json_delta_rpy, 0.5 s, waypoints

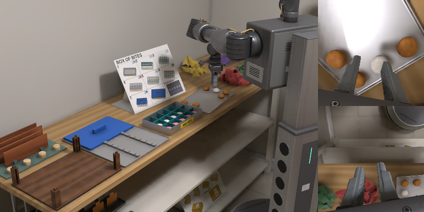R 381 -280 317, 1 0 -100, -62 78 0, 20. L 564 41 71, -1 0 -100, 94 -33 -1, 33. Camera -1438 1388 991, 82 -41 -41, -45 -89 -1

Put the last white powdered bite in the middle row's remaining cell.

{"right": {"position": {"x": -0.3, "y": 0.5, "z": 0.2}}, "left": {"position": {"x": 15.6, "y": -27.5, "z": -15.5}, "rotation": {"roll": -0.1, "pitch": -0.6, "yaw": 0.0}}}
